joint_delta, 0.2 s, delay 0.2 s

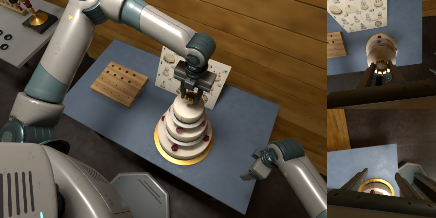R joints 101 55 -111 112 -89 76 -33, 554 -317 301, 0 1 -100, -100 0 0, 99. L joints 115 18 -105 101 113 -79 93, 557 25 460, 0 0 -100, 26 -96 0, 48. Torso joints 785. Base. Camera 231 -172 1116, 30 33 -90, 69 -72 -3

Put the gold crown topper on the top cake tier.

R500500500500500500500501 L481499490510478517510495 B500500500
